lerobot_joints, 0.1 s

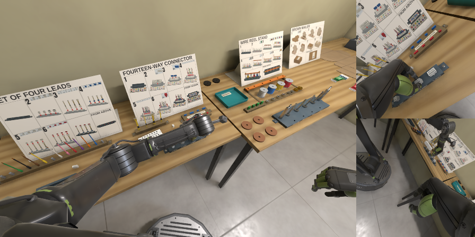R joints 61 96 -94 88 139 -59 -106, 291 -491 872, 1 2 -100, 31 95 2, 13, tips 14 27 124, 15 67 126, 6 43 74, -10 40 66, -21 39 60. L joints 46 1 -65 79 8 -99 86, 504 -19 834, -7 -2 -100, -88 -46 7, 2, tips 16 -35 124, 16 -59 125, 7 -45 66, -10 -42 59, -22 -40 53. Torso joints 461. Base. Head 6 49. Camera 100 4 1427, 66 7 -75, 10 -99 0
{"right_j1.pos": 60.8, "right_j2.pos": 95.9, "right_j3.pos": -93.7, "right_j4.pos": 88.2, "right_j5.pos": 139.3, "right_j6.pos": -59.4, "right_j7.pos": -105.8, "right_grip.pos": 14, "right_thumb_x.pos": 14.5, "right_thumb_y.pos": 27.0, "right_thumb_z.pos": 124.3, "right_index_x.pos": 15.3, "right_index_y.pos": 67.1, "right_index_z.pos": 125.6, "right_middle_x.pos": 6.2, "right_middle_y.pos": 43.0, "right_middle_z.pos": 73.7, "right_ring_x.pos": -10.0, "right_ring_y.pos": 40.4, "right_ring_z.pos": 66.3, "right_little_x.pos": -21.1, "right_little_y.pos": 39.4, "right_little_z.pos": 60.0, "left_j1.pos": 46.1, "left_j2.pos": 1.2, "left_j3.pos": -64.7, "left_j4.pos": 79.3, "left_j5.pos": 8.5, "left_j6.pos": -98.8, "left_j7.pos": 85.7, "left_grip.pos": 2, "left_thumb_x.pos": 16.1, "left_thumb_y.pos": -35.4, "left_thumb_z.pos": 124.5, "left_index_x.pos": 16.1, "left_index_y.pos": -59.1, "left_index_z.pos": 125.2, "left_middle_x.pos": 6.8, "left_middle_y.pos": -44.7, "left_middle_z.pos": 65.6, "left_ring_x.pos": -10.0, "left_ring_y.pos": -42.1, "left_ring_z.pos": 58.8, "left_little_x.pos": -21.7, "left_little_y.pos": -40.4, "left_little_z.pos": 53.4, "t1.pos": 460.6, "forward.pos": 0.0, "left.pos": 0.0, "turn_left.pos": 0.0, "pan.pos": 6.0, "tilt.pos": 48.7}

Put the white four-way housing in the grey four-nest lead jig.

{"right_j1.pos": 60.8, "right_j2.pos": 95.9, "right_j3.pos": -93.7, "right_j4.pos": 88.2, "right_j5.pos": 139.3, "right_j6.pos": -59.4, "right_j7.pos": -105.8, "right_grip.pos": 14, "right_thumb_x.pos": 14.7, "right_thumb_y.pos": 27.3, "right_thumb_z.pos": 124.3, "right_index_x.pos": 14.9, "right_index_y.pos": 66.4, "right_index_z.pos": 125.6, "right_middle_x.pos": 6.1, "right_middle_y.pos": 43.1, "right_middle_z.pos": 73.9, "right_ring_x.pos": -10.1, "right_ring_y.pos": 40.4, "right_ring_z.pos": 66.4, "right_little_x.pos": -20.8, "right_little_y.pos": 39.4, "right_little_z.pos": 60.0, "left_j1.pos": 45.9, "left_j2.pos": 1.2, "left_j3.pos": -64.8, "left_j4.pos": 79.1, "left_j5.pos": 8.3, "left_j6.pos": -98.5, "left_j7.pos": 85.8, "left_grip.pos": 0, "left_thumb_x.pos": 15.7, "left_thumb_y.pos": -40.5, "left_thumb_z.pos": 123.3, "left_index_x.pos": 16.3, "left_index_y.pos": -54.8, "left_index_z.pos": 123.5, "left_middle_x.pos": 6.7, "left_middle_y.pos": -45.0, "left_middle_z.pos": 64.7, "left_ring_x.pos": -10.1, "left_ring_y.pos": -42.2, "left_ring_z.pos": 58.9, "left_little_x.pos": -21.4, "left_little_y.pos": -40.3, "left_little_z.pos": 53.5, "t1.pos": 460.6, "forward.pos": 0.0, "left.pos": -0.1, "turn_left.pos": 0.0, "pan.pos": 6.0, "tilt.pos": 48.7}
